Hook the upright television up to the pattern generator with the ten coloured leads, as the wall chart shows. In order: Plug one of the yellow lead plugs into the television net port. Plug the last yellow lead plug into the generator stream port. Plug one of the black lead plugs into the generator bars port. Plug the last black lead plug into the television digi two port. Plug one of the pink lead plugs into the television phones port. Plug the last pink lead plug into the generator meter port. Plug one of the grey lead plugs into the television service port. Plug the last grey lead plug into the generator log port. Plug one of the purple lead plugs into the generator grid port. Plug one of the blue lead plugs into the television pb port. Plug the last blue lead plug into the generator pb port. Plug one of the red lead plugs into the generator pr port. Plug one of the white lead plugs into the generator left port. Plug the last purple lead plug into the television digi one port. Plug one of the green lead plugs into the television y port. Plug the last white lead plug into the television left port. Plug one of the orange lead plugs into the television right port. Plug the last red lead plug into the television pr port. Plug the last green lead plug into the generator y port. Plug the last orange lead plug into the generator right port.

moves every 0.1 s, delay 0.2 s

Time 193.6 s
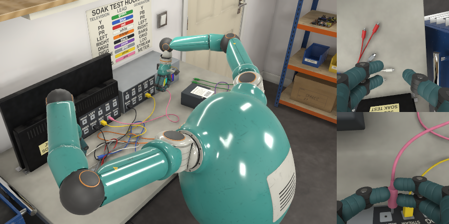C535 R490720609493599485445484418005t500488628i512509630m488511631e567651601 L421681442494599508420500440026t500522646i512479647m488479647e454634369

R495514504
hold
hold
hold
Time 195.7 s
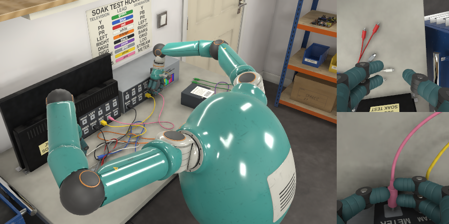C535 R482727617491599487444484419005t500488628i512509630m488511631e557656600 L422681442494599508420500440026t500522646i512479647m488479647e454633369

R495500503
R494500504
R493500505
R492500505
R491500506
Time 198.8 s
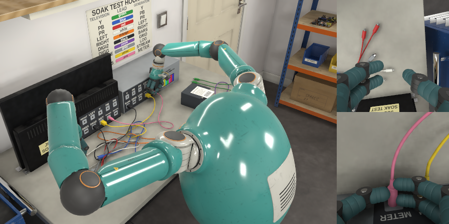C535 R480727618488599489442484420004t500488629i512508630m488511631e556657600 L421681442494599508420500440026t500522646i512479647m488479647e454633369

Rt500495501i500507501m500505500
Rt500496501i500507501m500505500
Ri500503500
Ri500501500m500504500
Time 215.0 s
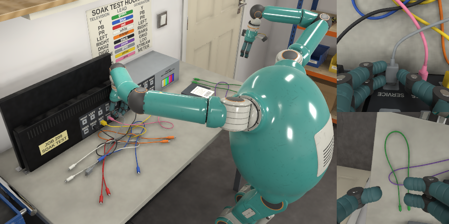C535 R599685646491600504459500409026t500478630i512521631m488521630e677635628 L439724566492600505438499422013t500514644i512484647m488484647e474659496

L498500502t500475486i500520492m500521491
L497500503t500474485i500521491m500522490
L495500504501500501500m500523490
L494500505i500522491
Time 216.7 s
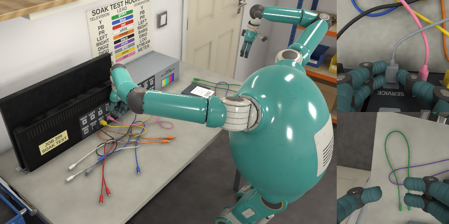C535 R599685646491600504459500409026t500478630i512521631m488521630e677635628 L438724566490599507438499422014t500514644i512483647m488483647e473657494

L499500501
Lm500498500
Lm500498500
Lt500500499m500497500
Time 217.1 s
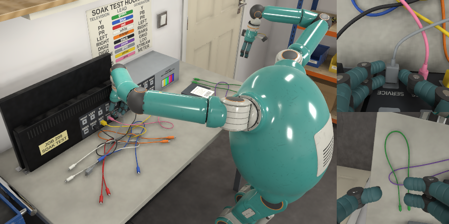C535 R599685646491600504459500409026t500478630i512521631m488521630e677635628 L438724566489599507438499421018t500516644i512481647m488482647e473657494

L501501500501502501500
L503501498502503502500
L505502497503503502500
L505502496503503502500m500499500
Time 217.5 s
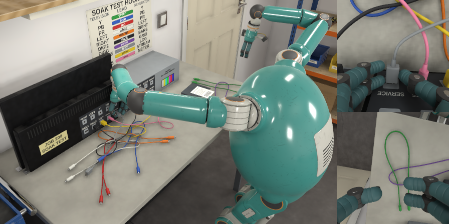C535 R599685646491600504459500409026t500478630i512521631m488521630e677635628 L439724566488599509436499423019t500517644i512481647m488480647e473657492

Lm500501500
Lm500501500
hold
Lt500504502i500506500m500505500
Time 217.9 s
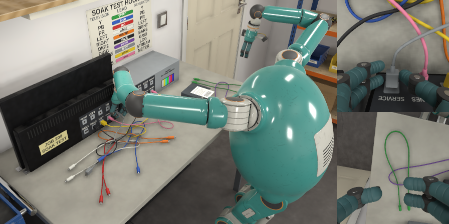C535 R599685646491600504459500409026t500478630i512521631m488521630e677635628 L440725565487598511434500425019t500517644i512481647m488480647e473657489

Lm500505500
Lm500505500
Li500506500m500505500
Li500506500m500505500
Li500506500m500501500
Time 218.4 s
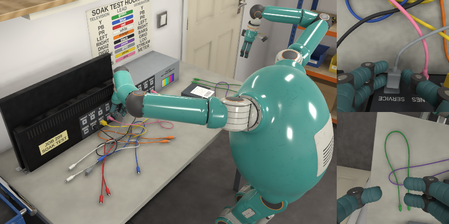C535 R599685646491600504459500409026t500478630i512521631m488521630e677635628 L440725565487598511434500425017t500520645i512487647m488485647e473657489

Li500506499
Lt500499500i500502499m500503499
Lt500488496i500508496m500511496
Lt500478490i500515492m500518492
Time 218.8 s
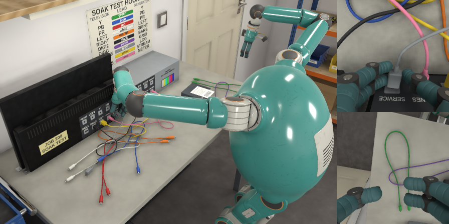C535 R599685646491600504459500409026t500478630i512521631m488521630e677635628 L440725565487598511434500425015t500521646i512492647m488486647e473657489

L500500500t500474487i500519490m500522490
Lt500472485i500520489m500525488
L498500501499500499500t500470483i500522487m500527486
L495499503497500496500t500467481i500525486m500529485
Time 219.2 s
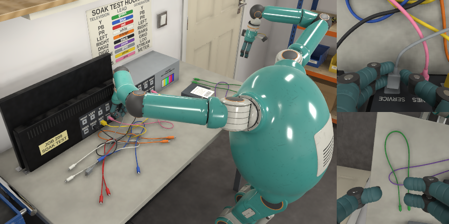C535 R599685646491600504459500409026t500478630i512521631m488521630e677635628 L440725565487598511434500425009t500517644i512494645m488487647e473657489

L493498505496500495500t500468481m500530484
L492498507496500496500
L491499507498500498500
L490500508
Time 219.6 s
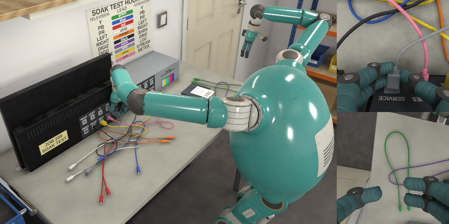C535 R599685646491599504459500409026t500478630i512521631m488521630e677635628 L440724565494600506434500425008t500516644i512494645m488487646e474658495

hold
L491499506
hold
hold
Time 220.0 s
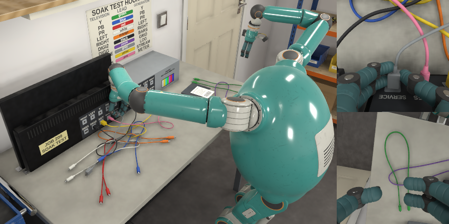C535 R599685646491599504459500409026t500478630i512521631m488521630e677635628 L439724566495600505434500425008t500516644i512494646m488488646e474659497

L496499503
L499500500i500525485m500528485
L500500500t500476488i500516491m500520490
Lt500492497i500499498m500504497
Lt500504501i500486501m500493500
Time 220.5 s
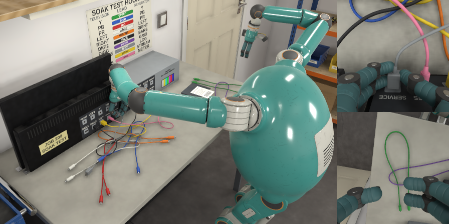C535 R599685646491600504459500409026t500478630i512521631m488521630e677635628 L439725566494600506434500425008t500516644i512494646m488488646e474658495

Lt500506501i500485501m500492500
L500500501t500507502i500485502m500492501
Li500493501m500495501
Lt500501500i500498500m500499500
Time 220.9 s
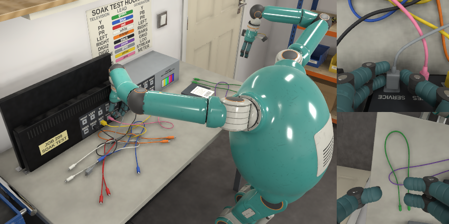C535 R599685646491600504459500409026t500478630i512521631m488521630e677635628 L439725566494600506434500425021t500520645i512482646m488481646e474658495

L501498499i500501500
L506490495t500499500m500501500
L513480490500499500500
L518471484501492499500
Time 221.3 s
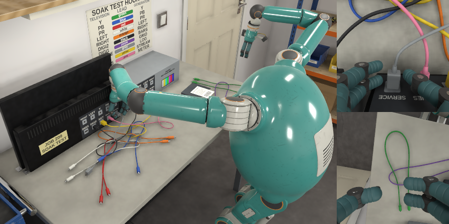C535 R599685646491600504459500409026t500478630i512521631m488521630e677635628 L440724565494600506434500425027t500522645i512478647m488479646e473658494

L520467478502483497500e498478469
L517465467503474496500
L511467456504468496500
L499477448505466496500
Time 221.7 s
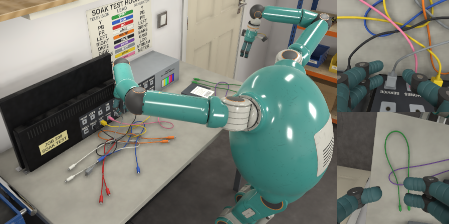C535 R599685646491600504459500409026t500478630i512521631m488521630e677635628 L447711557494600507448503415026t500522646i512479647m488479647e473649480

L487487443505465497500
L480496442505465497500
L477498441506465498500e517491449
L477500442506465500500e520490453
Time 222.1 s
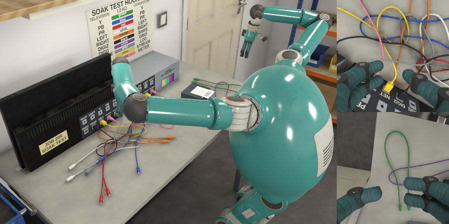C535 R599685646491600504459500409026t500478630i512521631m488521630e677635628 L446703535493599511497511401026t500522646i512479647m488479647e477644456

L477500442505465501500e521491459
L476501442505466501500
L477502444505466501500
L478504447504467502500
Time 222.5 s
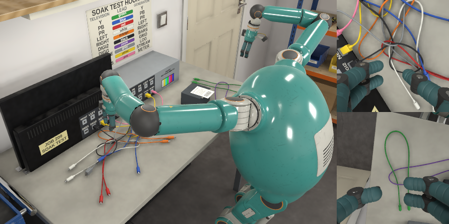C535 R599685646491600504459500409026t500478630i512521631m488521630e677634628 L436703510485598514546519414026t500522646i512479647m488479647e486641437

L480509451504470503500
L485518462503474503500
L490526474502478502500
L495528487501486502500
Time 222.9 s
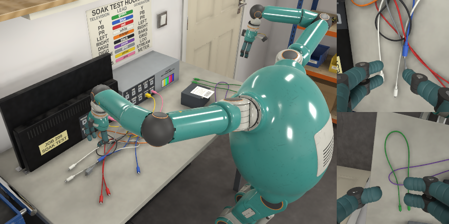C535 R599685646491600504459500409026t500478630i512521631m488521630e677634628 L427705488475596511579527445026t500522646i512479647m488479647e493639428

L498524496500493501500
L500516500
hold
hold
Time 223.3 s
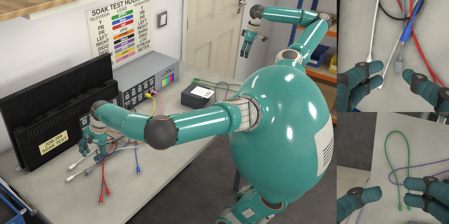C535 R599685646491600504459500409026t500478630i512521631m488521630e677635628 L426716482471596507587529461026t500522646i512479647m488479647e493640428

hold
L500509495502502505500t500499500i500501500m500501500
L500518490504504509500t500495499i500504499m500504499
L501522487505504511500t500496500i500504500m500503500
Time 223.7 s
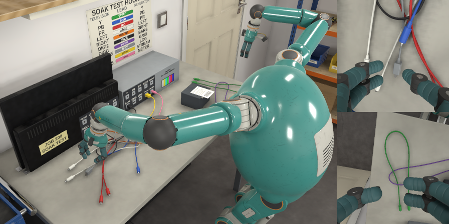C535 R599685646491600504459500409026t500478630i512521631m488521630e677634628 L425718482469595509586532460026t500522646i512479647m488479647e493640427

L501520489505504510500t500497499i500503499m500503499
L501518494503503506500t500493497i500506498m500506498
L501515498t500499500i500501500m500501500
L501512500t500495499i500503500m500503500
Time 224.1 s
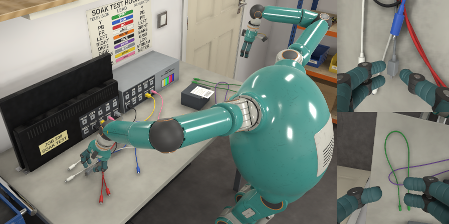C535 R599685646491600504459500409026t500478630i512521631m488521630e677634628 L426727478457589516579545458016t500517644i512483646m488483646e497639423

L499508500t500492498i500506499m500505499
L497505501t500501500i500500501m500500501
L495505503t500505502
L493505504i500497502m500497502
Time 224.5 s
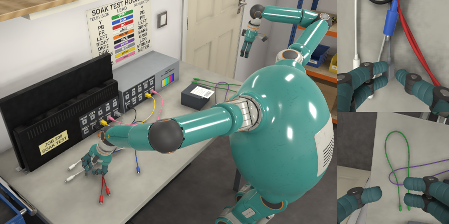C535 R599685646491600504459500409026t500478630i512521631m488521630e677634628 L425729478456588517578546458007t500511643i512486645m488487645e496640424

L492506504m500497501
L493505503
L494505503
L494505503m500501500
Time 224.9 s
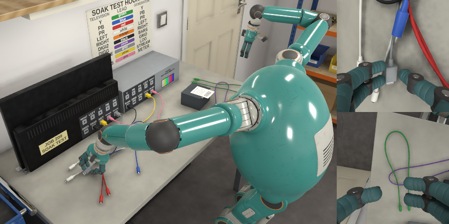C535 R599685646491600504459500409026t500478630i512521631m488521630e677634628 L422730480457589517578546458016t500516645i512483647m488482647e494642425

L495506502
Lt500498499i500505498m500505498
Lt500494498i500509496m500510496
Lt500491497i500512496m500512496
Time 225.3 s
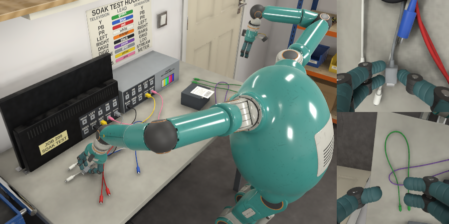C535 R599685646491600504459500409026t500478630i512521631m488521630e677634628 L421730480457589517578546458015t500514644i512482647m488482647e493643427

L499503500499500498500
L499502500495500492500
L499500499491500486500i500511496
L500501499490500482500
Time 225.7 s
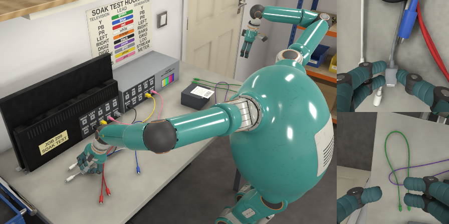C535 R599685646491600504459500409026t500478630i512521631m488521630e677634628 L420731481461591514580541457013t500513643i512483647m488483647e492643428

Re499500500 L501503499490500481500e481509525
L503505499489500480500
L503505499489500481500
L503505500493500488500
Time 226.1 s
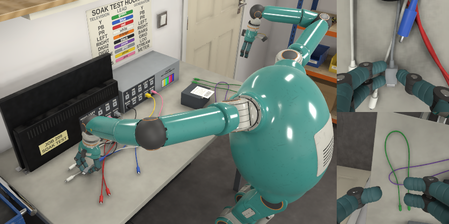C535 R599685646491600504459500409026t500478630i512521631m488521630e677635628 L421731480486599501587512453013t500513644i512484646m488483647e484647437

hold
L503505499499501498500
hold
hold
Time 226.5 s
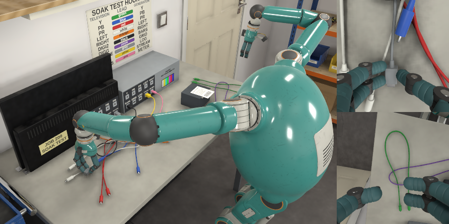C535 R599685646491600504459500409026t500478630i512521631m488521630e677635628 L421730480496600495588502453013t500513644i512483646m488483647e481649442

L503494499t500489496i500512496m500511496
L503483499t500488495i500513496m500512495
L501468500500504499500
L502459502500508500500t500492496i500508497m500508497
